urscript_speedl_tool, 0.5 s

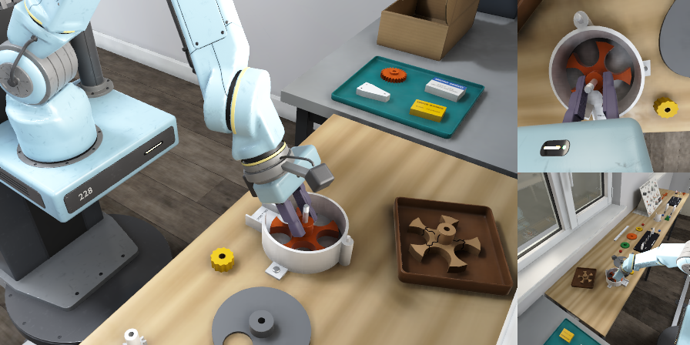R 54 480 466, 42 86 -28, -57 1 -82, 22. Camera 518, 0 64 77, 100 0 0

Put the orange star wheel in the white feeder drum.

speedl(in_tool([0.000, 0.000, 0.000, 0.00, 0.00, 0.00]), a=5)
rq_move(136)
